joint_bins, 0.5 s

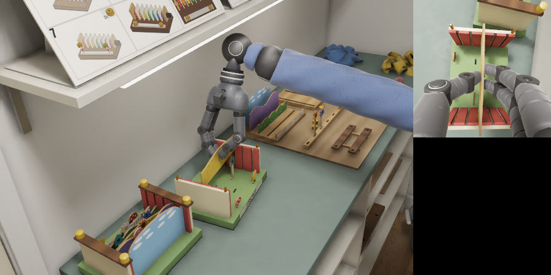R joints 41 6 56 71 -28 -103 16, 868 -629 965, 30 29 -91, 77 -63 5, 0, tips 0 -11 176, 15 10 178, -15 10 178. Torso joints 943. Base. Camera 1037 319 1595, -12 -84 -52, -98 19 -7

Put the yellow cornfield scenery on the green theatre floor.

124 131 126 117 130 139 127 0 128 128 128 128 128 128 128 128 128 128 128 128 128
